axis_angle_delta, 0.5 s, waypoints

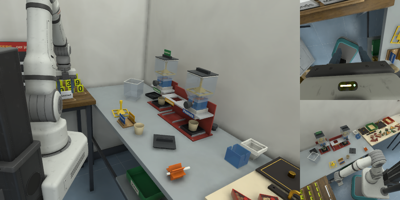R 449 107 177, 0 0 -100, 52 -85 0, 55. Base. Camera -556 -402 585, 92 4 -38, 8 -99 7

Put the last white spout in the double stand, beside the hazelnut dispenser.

position: 0.0 -0.2 0.0
base: -0.3 0.4 -12.9
